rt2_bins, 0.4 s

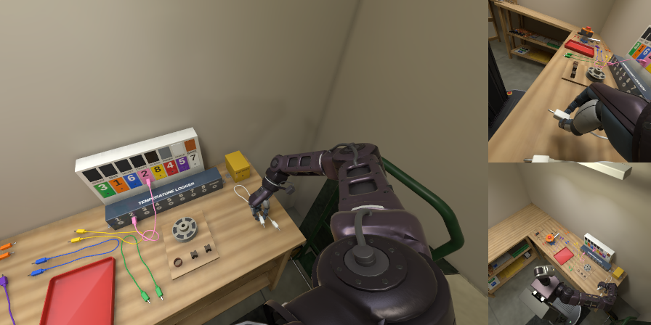R 365 -313 72, -37 10 -93, 38 93 -5, 3, tips 13 28 105, 14 49 106, 6 38 53, -8 35 48, -18 35 43. Base. Head -37 46. Camera 115 -52 725, 56 -42 -72, -60 -80 0

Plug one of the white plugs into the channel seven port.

0 148 142 140 117 132 45 255 128 128 128 128 128 128 128 128 128 127 129 128 128 128 128 128 128 128 128 128
